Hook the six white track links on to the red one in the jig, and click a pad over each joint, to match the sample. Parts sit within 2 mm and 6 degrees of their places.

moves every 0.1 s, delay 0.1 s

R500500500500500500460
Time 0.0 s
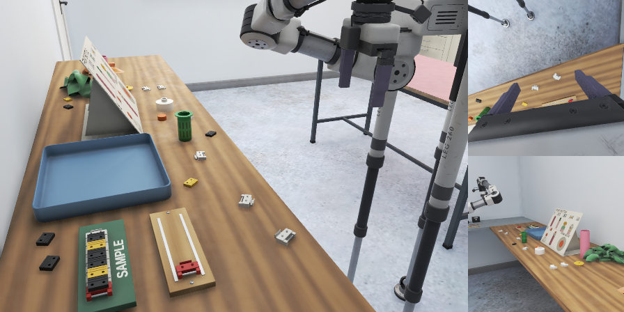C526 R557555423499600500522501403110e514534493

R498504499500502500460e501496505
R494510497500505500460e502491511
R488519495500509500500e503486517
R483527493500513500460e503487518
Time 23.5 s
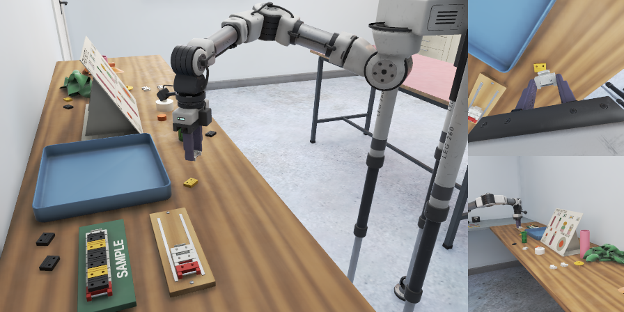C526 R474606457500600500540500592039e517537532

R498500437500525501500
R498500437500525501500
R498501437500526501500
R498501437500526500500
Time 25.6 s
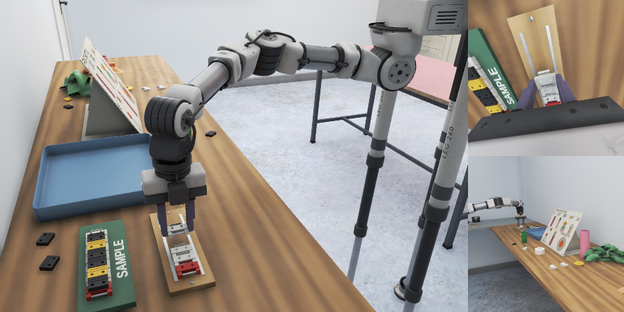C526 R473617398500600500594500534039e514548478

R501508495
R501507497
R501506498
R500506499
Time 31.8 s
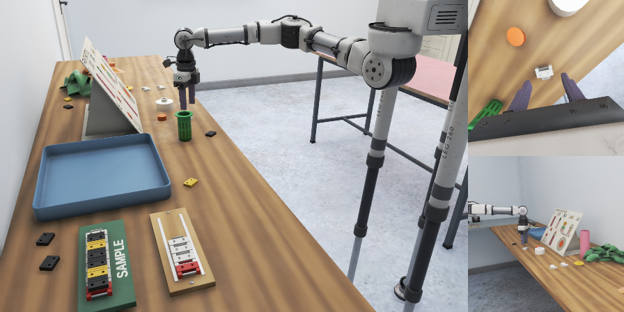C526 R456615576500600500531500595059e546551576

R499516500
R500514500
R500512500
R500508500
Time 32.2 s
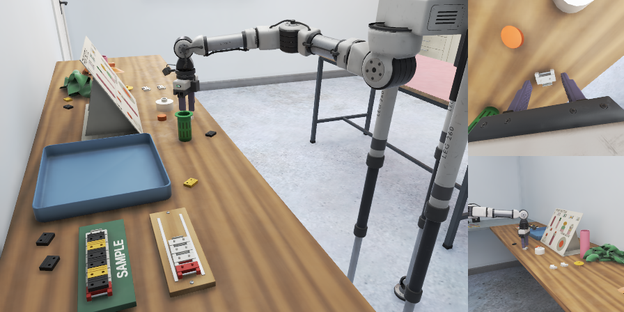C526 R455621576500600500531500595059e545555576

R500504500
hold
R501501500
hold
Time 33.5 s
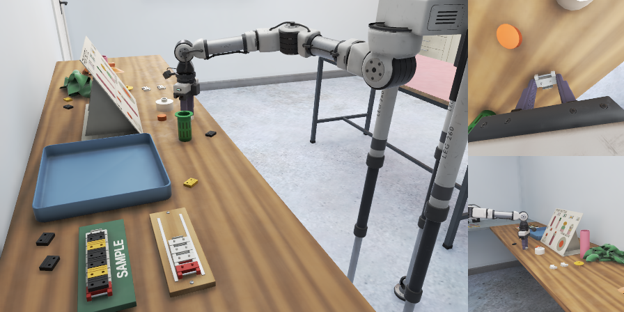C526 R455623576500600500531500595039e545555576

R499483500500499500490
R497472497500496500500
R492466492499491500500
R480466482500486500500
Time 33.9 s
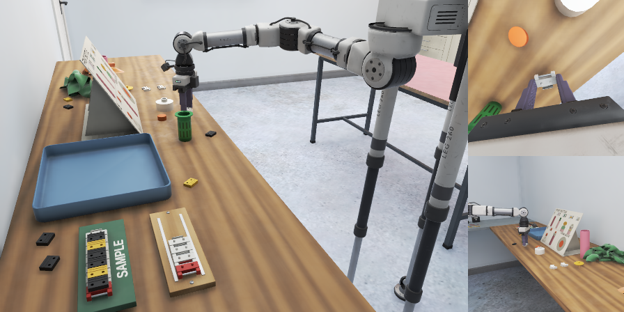C526 R454612574500600500525500597039e544550575

R469473470500483500500
R467485458500481500500
R472495450500480500500
R481500445501480500500
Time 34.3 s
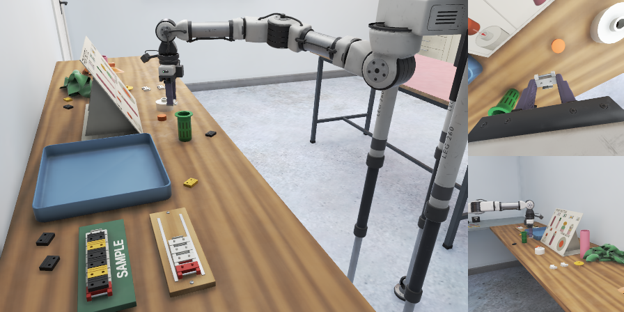C526 R441605557500600500497500600039e532548562

R490500442501480500500
R497500440500480500500
R502500440499480500500
R505500440499480500500
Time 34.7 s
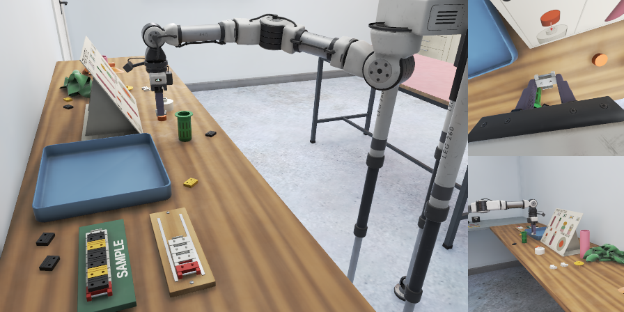C526 R439605532500600501468500595039e527547555

R506500440499479500500
R508500440500480500500
R509500441500480500500
R511499441499480500500
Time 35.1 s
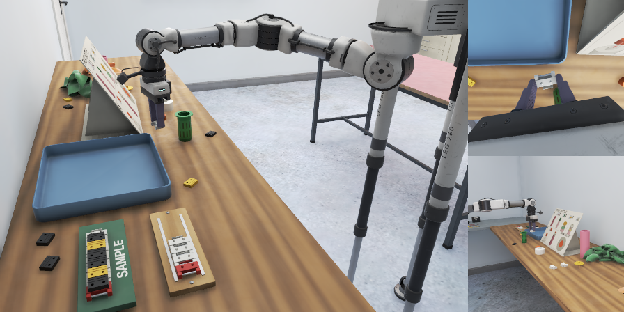C526 R443605506500600501440499580039e523547549

R511499441499480500500
R512500441500480500500
R513500441500480500500
R514500442500480500500
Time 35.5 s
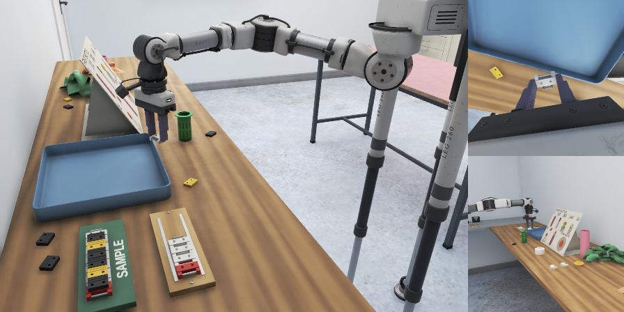C526 R449605480500600500419500559039e518546539

R514500442500480500500
R514500442500480500500
R515500442499480500500
R515500443499480500500
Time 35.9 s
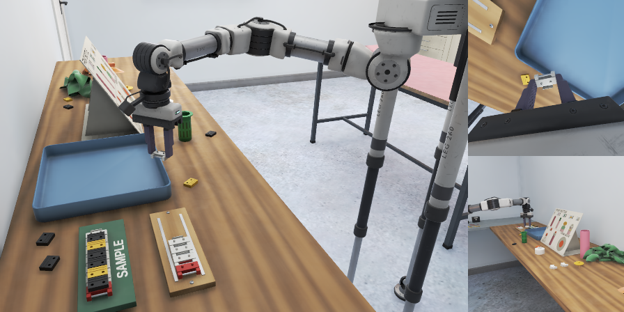C526 R455605455500600500405500532039e513547525

R516500443500480500500
R516500442500480500500
R516501442500480500500
R517500443500480500500
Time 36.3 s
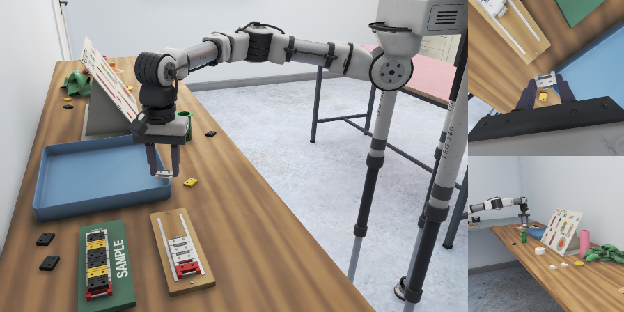C526 R463605427500600500400500498039e510548507

R517501444500480500500
R515505449500481500500
R513510456499484500500
R509515471499488501500
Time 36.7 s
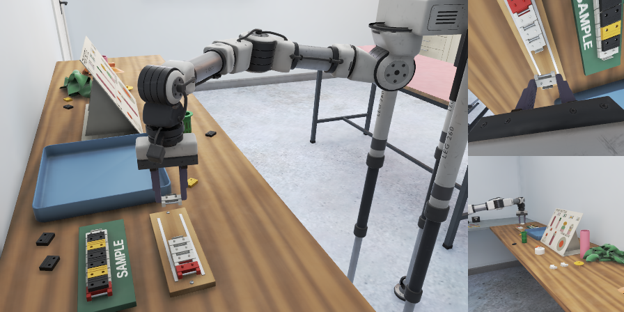C526 R469607408501600500403501474039e511550488

R505519486500492501500
R501517495500496500500
R500512498
R500506500
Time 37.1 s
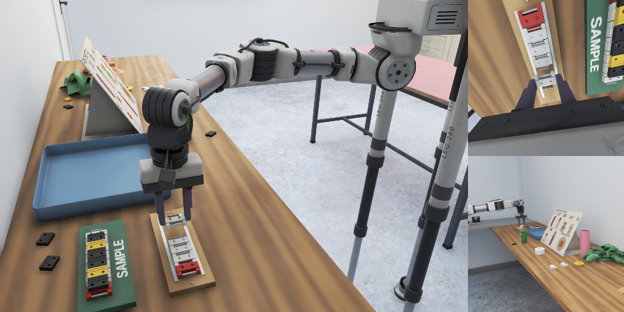C526 R470614404500600500406500467039e512554485

R500503501
R500502501
hold
hold
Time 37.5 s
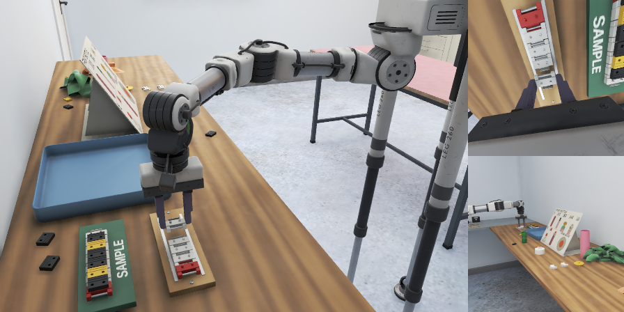C526 R470615404500600500406500467039e511554485

hold
R500503499
R499507499500499500500
R500509498
R501508497
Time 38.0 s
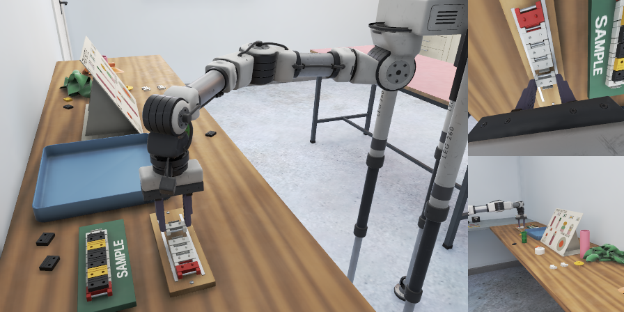C526 R470617404500600500406500466039e512555484

R501507497
R501506497
R501506498
R500506499
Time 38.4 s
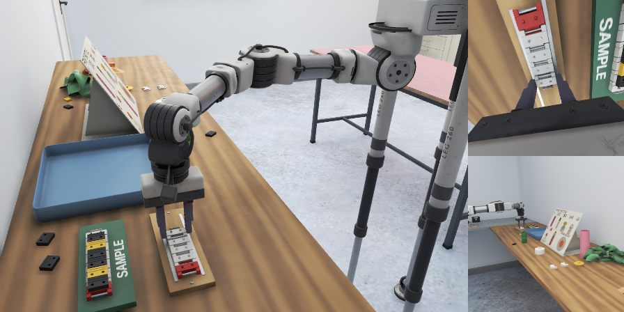C526 R471620403500600500406500466039e512557483

R500503500
hold
R500501500
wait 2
R500501500500500500514
R500501500500500500512
hold
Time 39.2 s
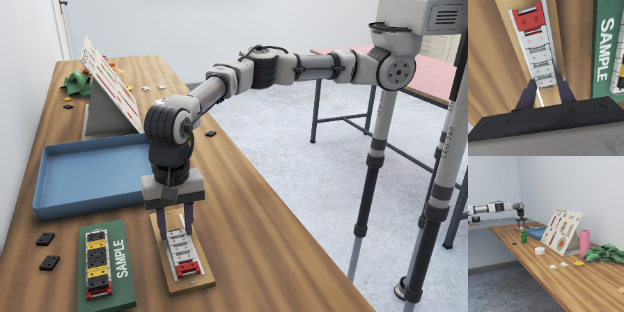C526 R471620403500600500406500466039e512557483

hold
hold
hold
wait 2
R500492500500500500508
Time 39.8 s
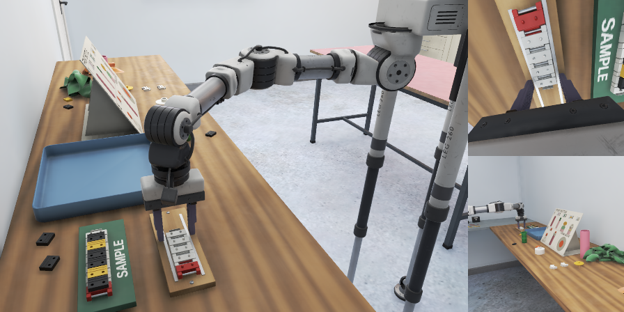C526 R471621403500600500406500466051e512557483

R500484502500501500500
R502475510500503500500
R505471520500506500500
R510473537500509500500
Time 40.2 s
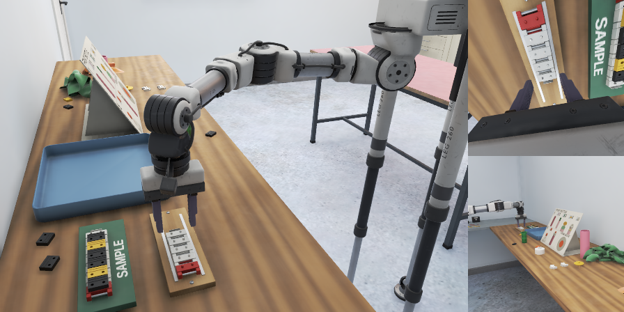C526 R471613406500600500405500469059e511552489

R514480552500511500500
R516488561500513499500
R517493563500513499500
R517497563500513499500
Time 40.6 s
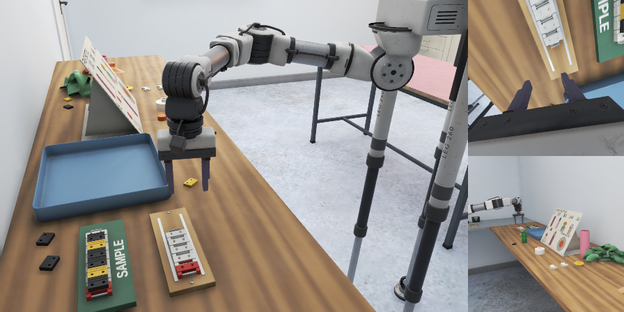C526 R477605428499600500401499486059e511546516

R516499563500513499500e515498562
R515501564500512499500
R514501564500512499500
R512500564500513499500
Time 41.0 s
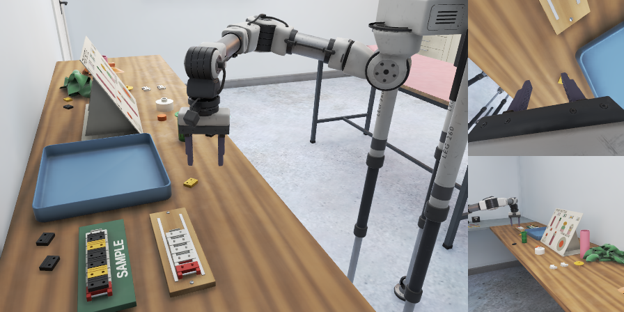C526 R484605456499600500400499504059e520544543

R511500564500513499500
R509500565500513499500
R508500565501513499500
R507500565501512499500
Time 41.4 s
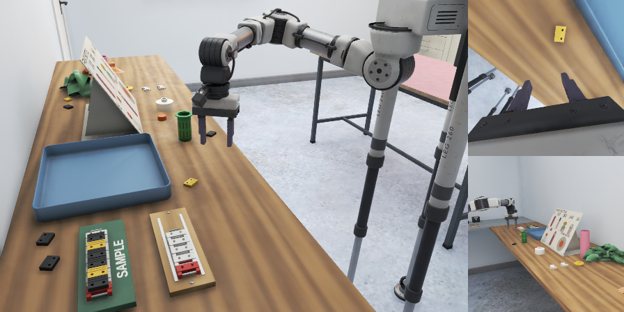C526 R488605483500600499403500524059e535543565

R506501565500512500500
R505501565500513500500
R505500565500513500500
R504500565501512499500
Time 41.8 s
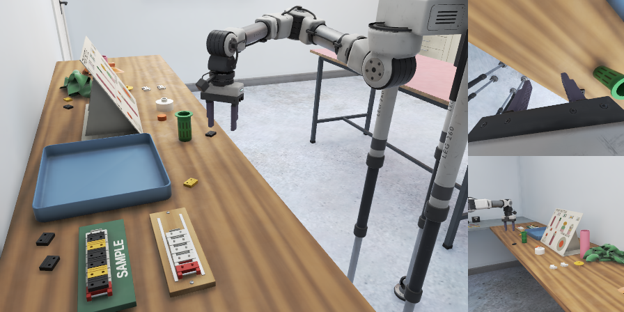C526 R490605511500600499409500541059e554543580

R502500565501512499500e537505520
R501500565500513500500
R500501565500513500500
R500500566501513500500
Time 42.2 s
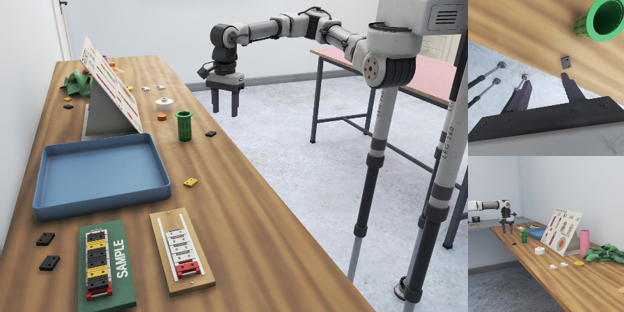C526 R491605540500600499418500558059e570545588

R499500565501512500500
R498500565501512500500
R498501565501513500500
R497501565501513500500
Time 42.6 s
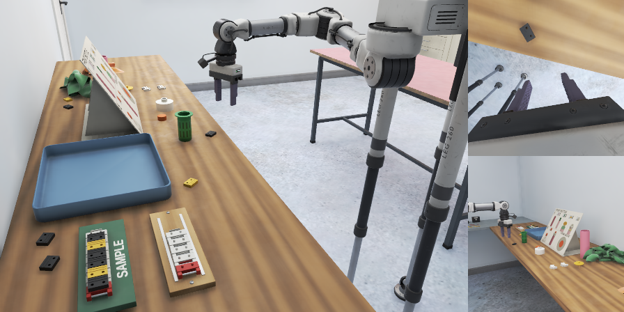C526 R490605571500600500433500574059e578546591

R496500565500512500500
R495500564500512500500
R495501562501512500500
R495501554501511500500
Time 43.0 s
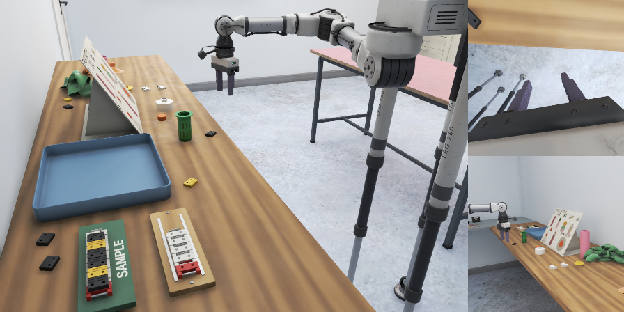C526 R488605596500600499445501584059e578548591

R496500544501509500500
R496501532501506500500
R497503522501504500500
R498502511
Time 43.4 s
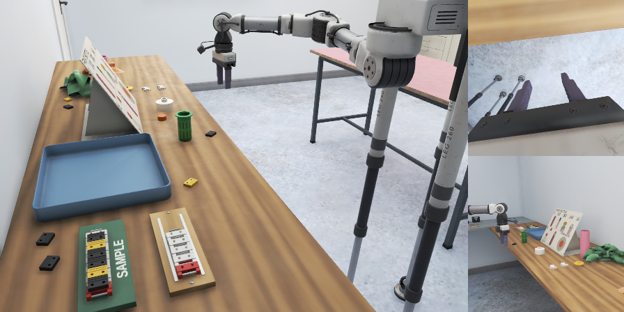C526 R486606614501600499456501590059e573549590

R499500503501501501500
hold
R500500500500500500500
hold
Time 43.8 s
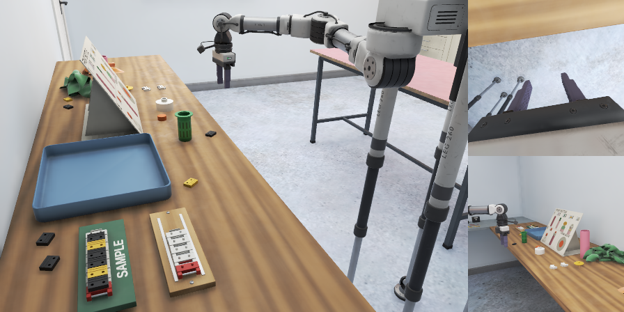C526 R486605615500600500457500590059e573549590

hold
hold
B502497500
B506492500
R499501500 B512487500
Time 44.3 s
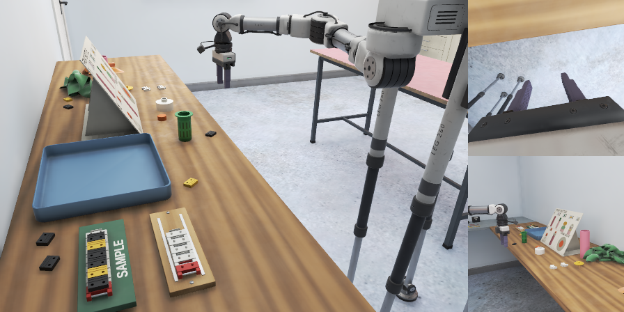C526 R486605616500600500457500590059e572549591

B516481500
B520476500
B524472500
B527468500
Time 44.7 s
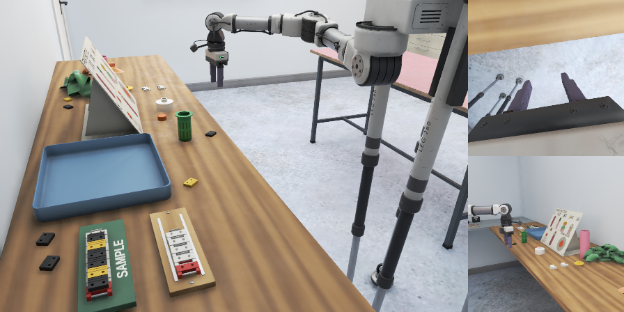C526 R476605622500600500457500590059e561549598

B530464500
B532461500
B534459500
B535458500
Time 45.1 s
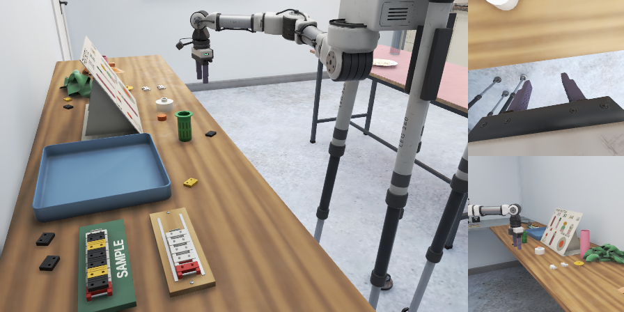C526 R460606635500600500457500590059e544549611

B536458500
B535458499
B534459499
B533460500
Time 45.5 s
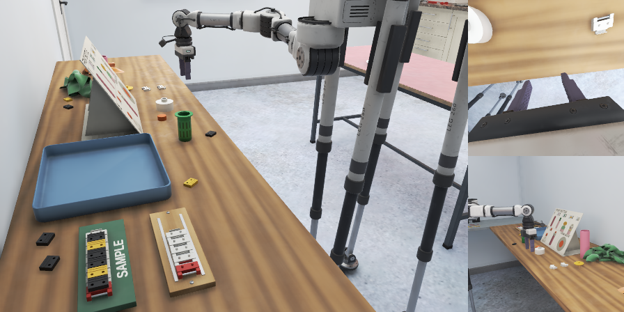C526 R441606650500600500457500590059e525549626

B532463500
B529466500
B526469500
B522473500
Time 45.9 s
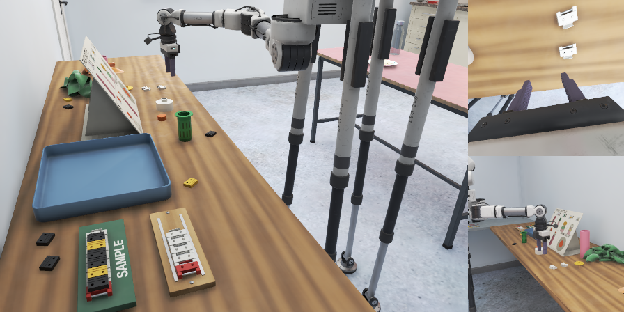C526 R424606662500600500457500590059e509549638

B519478500
B515483500
B510488500
B505494500
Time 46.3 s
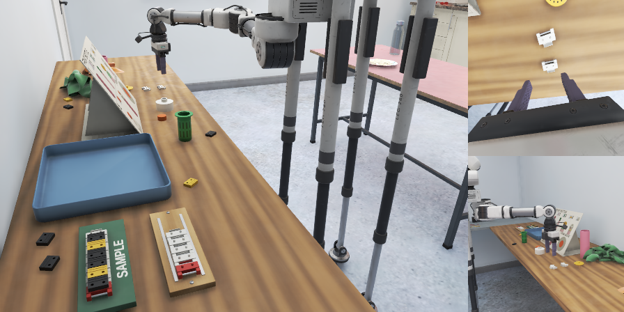C526 R415606669500600500457500590059e501549644

hold
hold
hold
hold
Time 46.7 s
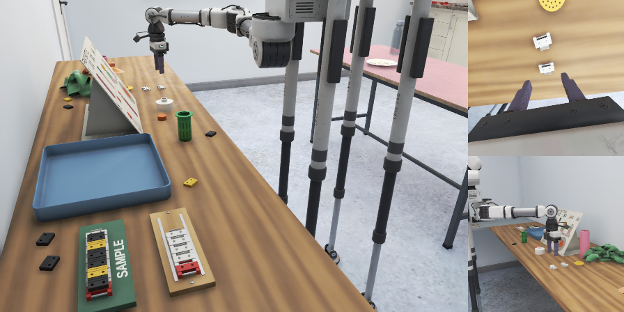C526 R414606670500600500457500590059e501549644

R500505501
R501510501
R501512502
R501512501
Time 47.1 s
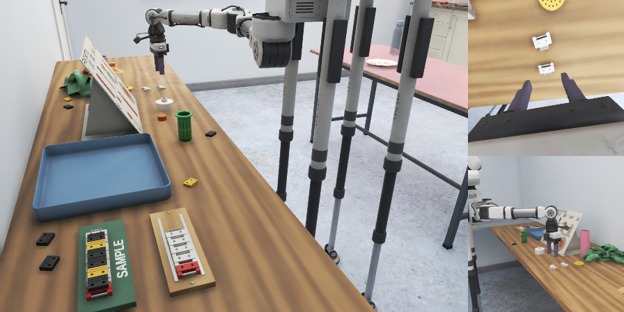C526 R414608670500600500457500590059e501551644

R500511501
R500510500
R500507500
hold
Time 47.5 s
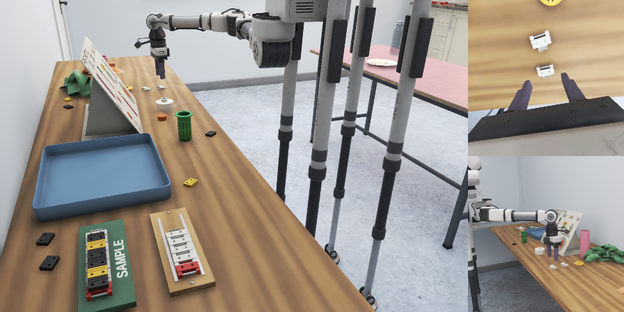C526 R414613670500600500457500590059e501553645

R500501500
hold
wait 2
R500507500500501500500
R500514500
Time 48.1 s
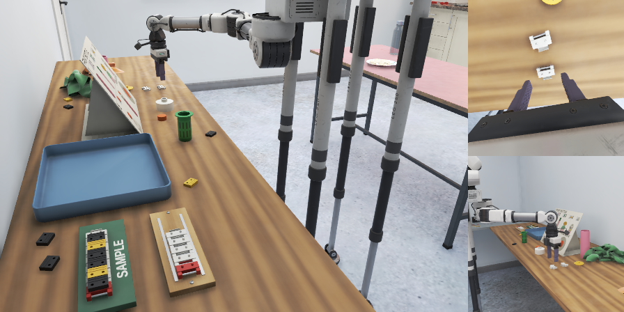C526 R414614671500600500457500590059e501554645

R500517500500501500500
R499516500
R500514500
R500512500
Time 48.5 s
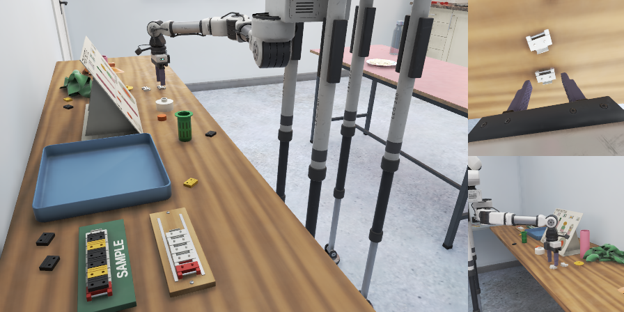C526 R414621670500600500459500591059e501557645

R500508500
R500504500
hold
hold
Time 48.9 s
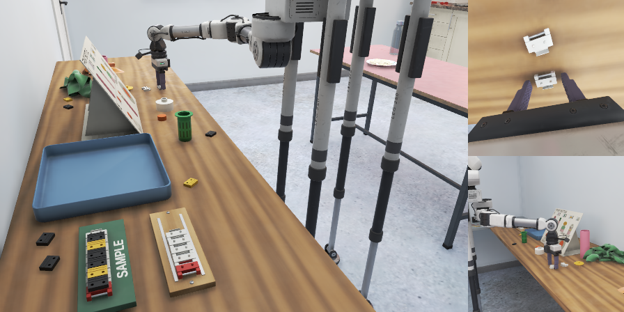C526 R414624670500600500459500591059e501558645

hold
R500500500500500500460
R500500500500500500460
R500500500500500500460
R500500500500500500460
R500500500500500500460
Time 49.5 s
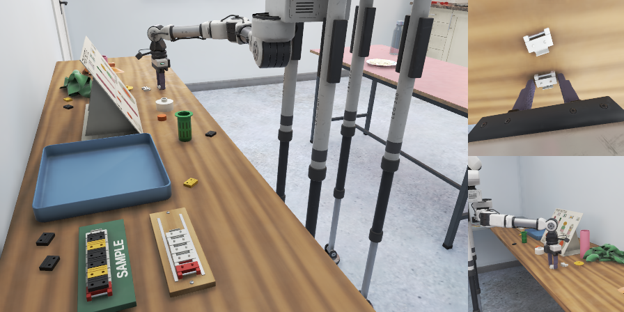C526 R414624670500600500459500591040e501558645

hold
R500495500
R500488500
R500478497500499500500
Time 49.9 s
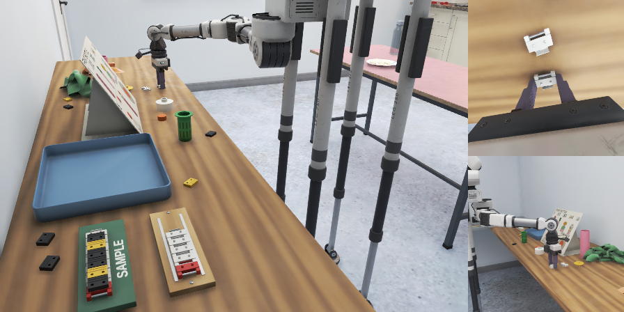C526 R414621670500600500459500591039e501557645

R501469492500497500500
R504463480500494500500
R507461463500492500500
R510465449499491500500
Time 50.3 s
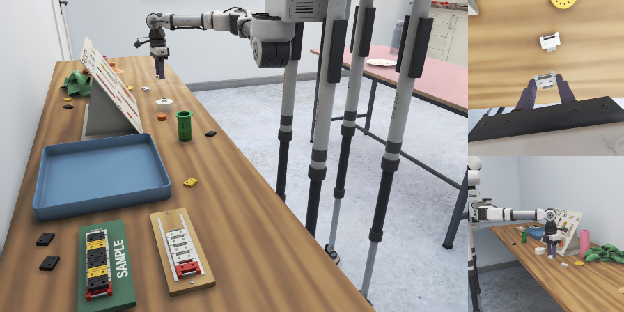C526 R416606662500600501451499587039e505548645

R511474442499491500500
R512483438499490499500
R512488436499490499500
R512491435499490500500
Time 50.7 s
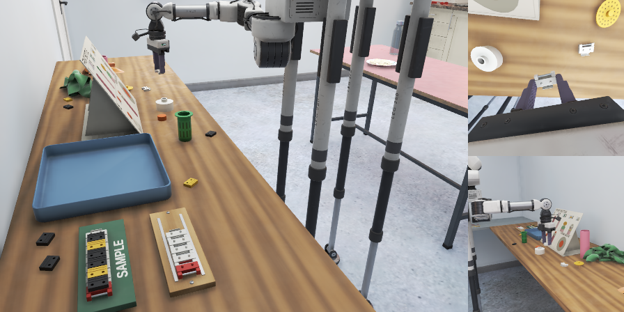C526 R421598636500600501439499579039e511542645

R512495435499490500500
R512497435499490500500
R512499434499490499500
R512499434499490499500
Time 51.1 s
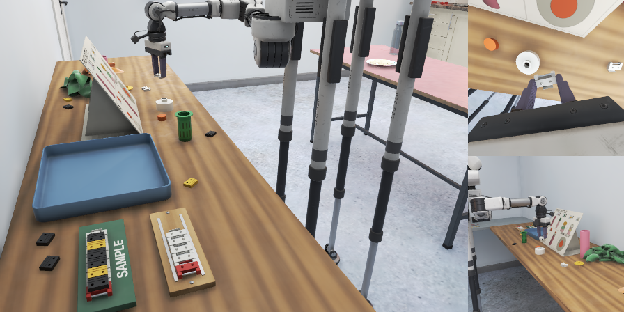C526 R427596608500600501428499569039e510538644

R512500434499489500500
R512500434499490500500
R513500434499490500500
R513500435499490500500
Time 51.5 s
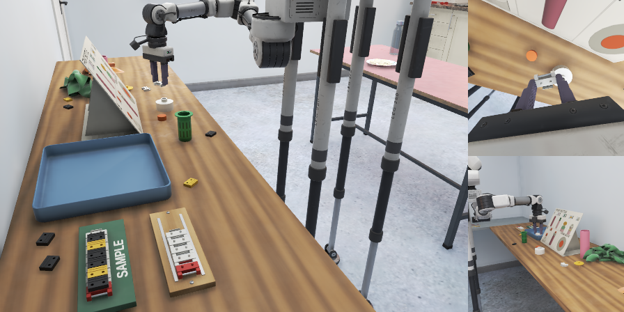C526 R433596580500600500418500557039e500536641

R512500435499490500500
R512500435500490500500
R513500435500490500500
R513500435499489500500
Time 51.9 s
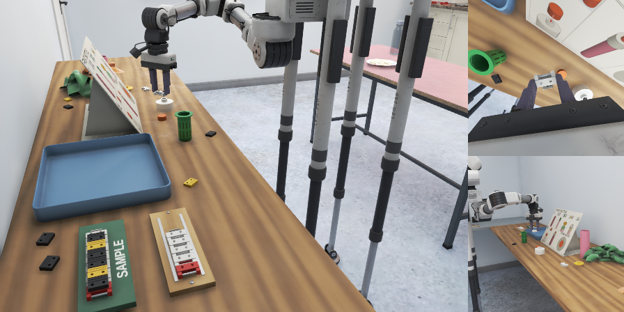C526 R439596552500600501410499545039e482532631

R513500435499489499500
R512500435499490499500
R512500435499490500500e452506453
R513500436500490500500e452516450
